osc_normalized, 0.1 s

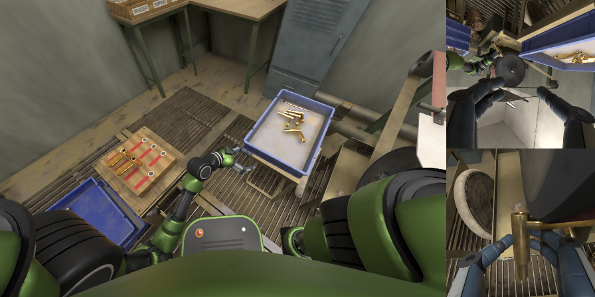R 185 -650 495, 48 -44 -76, -67 -75 1, 20, tips 0 -18 144, 12 20 146, -12 18 146. L 393 -148 695, -5 -94 -35, 100 -5 -3, 51, tips 0 34 145, 12 -33 146, -12 -33 146. Base. Head -4 58. Camera 100 -7 1284, 53 -4 -85, -7 -100 0

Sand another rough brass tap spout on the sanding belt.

[0.000, -0.006, -0.006, 0.005, 0.000, 0.009, 0.92, 0.000, 0.000, 0.000, 0.000, 0.000, 0.000, 0.000, 0.000, 0.000, 0.000, 0.000, 0.000, 0.000, 0.000, 0.000, 0.19, 0.000, 0.000, 0.000, 0.000, 0.000, 0.000, 0.000, 0.000, 0.000, 0.000, 0.000, 0.000, 0.000, 0.000]
